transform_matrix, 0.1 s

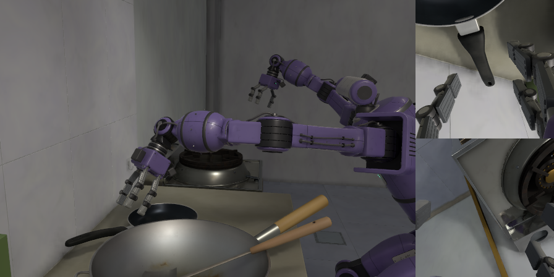R 594 -620 316, 30 12 -95, 53 81 27, 128. L 834 472 131, 29 53 -79, -85 52 3, 70. Camera 337 1398 532, 26 -94 -20, -96 -27 1
right matrix: -0.798 0.526 0.295 0.594 0.577 0.808 0.120 -0.620 -0.175 0.266 -0.948 0.316; gripper: 0.128
left matrix: -0.435 -0.851 0.295 0.834 -0.666 0.525 0.530 0.472 -0.606 0.034 -0.795 0.131; gripper: 0.070

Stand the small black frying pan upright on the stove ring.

right matrix: -0.798 0.526 0.295 0.594 0.577 0.808 0.121 -0.620 -0.175 0.266 -0.948 0.317
left matrix: -0.426 -0.849 0.312 0.851 -0.655 0.527 0.542 0.482 -0.625 0.026 -0.780 0.115
